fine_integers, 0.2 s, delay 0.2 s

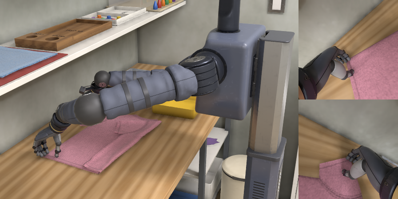R 717 -98 17, 0 0 -100, 97 -26 0, 37, tips 15 21 124, 21 73 125, 4 73 125, -12 74 122, -27 76 109. L 646 256 18, 0 0 -100, -100 -2 0, 33, tips 15 -23 124, 21 -71 125, 4 -71 126, -12 -72 122, -28 -74 109. Base. Camera -294 1288 798, 41 -83 -39, -90 -44 -2
71737,-9761,1724,-24899,-19103,59,3705,1536,2089,12425,2122,7287,12517,420,7303,12507,-1229,7407,12175,-2740,7609,10917,64591,25605,1845,22378,-22044,-10,3337,1494,-2263,12410,2066,-7083,12486,421,-7116,12562,-1233,-7219,12174,-2798,-7398,10921,0,0,0

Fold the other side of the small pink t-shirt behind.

71787,-9737,1095,-24900,-19102,59,3701,1544,2059,12430,2127,7265,12518,417,7297,12510,-1232,7396,12175,-2734,7594,10917,64528,25570,1571,22378,-22040,-9,3369,1546,-2237,12429,2063,-7099,12489,423,-7143,12578,-1236,-7214,12177,-2793,-7383,10920,12,0,-1
